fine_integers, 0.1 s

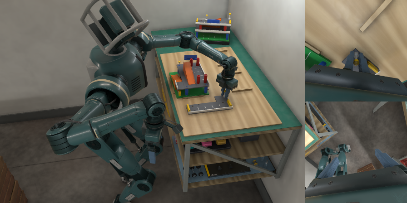R 286 -386 257, 0 0 -100, 0 -100 0, 110. L 547 238 29, 1 0 -100, 76 -65 1, 15. Base. Camera 446 -1041 1071, -18 73 -66, 98 21 -4
28584,-38550,25728,-31405,-2,-31,11000,54714,23802,2930,28450,13191,139,1486,0,0,0

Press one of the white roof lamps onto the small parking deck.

28731,-38503,25717,-31411,-1,1,11000,54713,23898,2880,28496,13218,97,0,7,-13,-4
